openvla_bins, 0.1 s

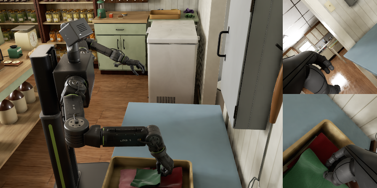R 83 334 1167, -31 82 48, 94 33 4, 1, tips 12 33 103, 20 47 105, 5 47 104, -9 36 47, -18 35 43. L -9 -144 1858, 50 82 28, -82 35 46, 34, tips 12 -16 104, 20 -62 106, 5 -63 105, -8 -34 55, -18 -33 50. Base. Camera 1675, -3 -88 -47

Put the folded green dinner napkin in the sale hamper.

130 131 129 128 128 128 0 128 128 128 128 128 128 128 128 128 128 128 128 128 128 128 128 128 128 128 128 128 109 128 128 128 128 128 128 128 128 128 128 128 128 128 128 128 128 128 128
